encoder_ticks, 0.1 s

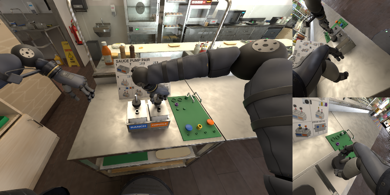R joints 110 8 -111 97 85 -99 139, 514 -38 166, 0 0 -100, 57 -82 0, 42, tips 15 18 124, 24 75 126, 6 75 125, -10 43 56, -22 42 51. L joints 98 76 -85 102 126 -82 -57, 441 322 232, -1 0 -100, -10 100 0, 44, tips 15 -17 124, 23 -76 126, 6 -77 125, -10 -40 66, -21 -39 59. Torso joints 649. Base. Camera 131 5 563, 71 4 -71, 6 -100 0
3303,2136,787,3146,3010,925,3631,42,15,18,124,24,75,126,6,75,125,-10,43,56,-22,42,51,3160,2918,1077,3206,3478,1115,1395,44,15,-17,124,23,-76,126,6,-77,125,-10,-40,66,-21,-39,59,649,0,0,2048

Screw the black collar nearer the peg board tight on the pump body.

3300,2132,789,3137,3016,917,3641,27,17,32,122,23,68,124,6,69,123,-10,42,56,-21,41,51,3160,2918,1077,3206,3478,1115,1394,44,15,-17,124,23,-76,126,6,-77,125,-10,-40,65,-21,-39,59,649,0,0,2048
